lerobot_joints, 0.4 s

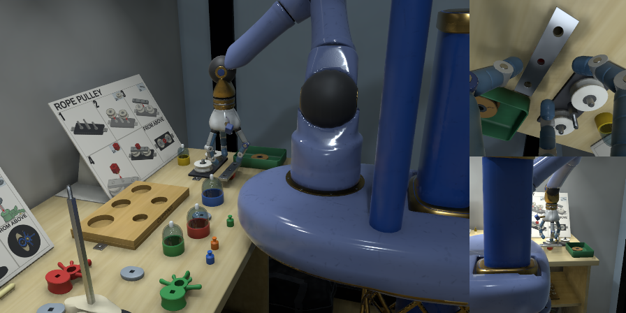R joints -94 -49 -118 122 -63 50 17, 369 -236 67, 0 -2 -100, 100 -3 0, 58, tips 0 -37 146, 32 18 146, -32 18 147. Torso joints 588. Base. Camera -30 780 494, 32 -87 -36, -94 -33 -3
{"j1.pos": -93.8, "j2.pos": -49.4, "j3.pos": -118.0, "j4.pos": 121.7, "j5.pos": -62.6, "j6.pos": 49.9, "j7.pos": 16.6, "grip.pos": 41, "thumb_x.pos": 0.0, "thumb_y.pos": -37.2, "thumb_z.pos": 146.1, "index_x.pos": 32.4, "index_y.pos": 18.2, "index_z.pos": 146.2, "middle_x.pos": -32.3, "middle_y.pos": 18.4, "middle_z.pos": 146.7, "t1.pos": 587.7, "forward.pos": 0.0, "left.pos": 0.0, "turn_left.pos": 0.0}

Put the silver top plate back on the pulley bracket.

{"j1.pos": -93.4, "j2.pos": -50.0, "j3.pos": -118.0, "j4.pos": 121.7, "j5.pos": -62.6, "j6.pos": 49.6, "j7.pos": 15.8, "grip.pos": 41, "thumb_x.pos": 0.0, "thumb_y.pos": -36.7, "thumb_z.pos": 146.1, "index_x.pos": 32.6, "index_y.pos": 18.3, "index_z.pos": 146.2, "middle_x.pos": -32.0, "middle_y.pos": 18.3, "middle_z.pos": 147.0, "t1.pos": 587.7, "forward.pos": 0.0, "left.pos": 0.0, "turn_left.pos": 0.0}
